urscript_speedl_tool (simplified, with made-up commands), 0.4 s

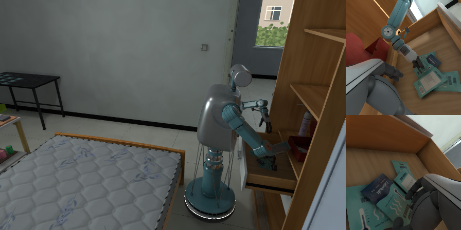R 786 1091 1431, 1 100 -3, -21 3 98, 27, tips 16 18 106, 16 76 107, 6 44 74. L 792 917 1645, 0 100 0, -26 0 97, 96, tips 15 12 123, 21 -106 124, 4 -106 125. Base. Camera 1118, 1 44 90, 100 -1 0

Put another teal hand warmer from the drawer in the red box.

right: speedl(in_tool([0.000, -0.001, 0.028, 0.00, 0.00, 0.00]), a=5)
right: rq_move(184)
right: set_thumb([0.000, 0.000, 0.000])
right: set_index([0.000, 0.000, 0.000])
right: set_middle([0.000, 0.000, 0.000])
left: speedl(in_tool([0.000, 0.000, 0.000, 0.00, 0.00, 0.00]), a=5)
left: rq_move(0)
left: set_thumb([0.000, 0.000, 0.000])
left: set_index([0.000, 0.000, 0.000])
left: set_middle([0.000, 0.000, 0.000])
set_base([0.000, 0.000, 0.000])
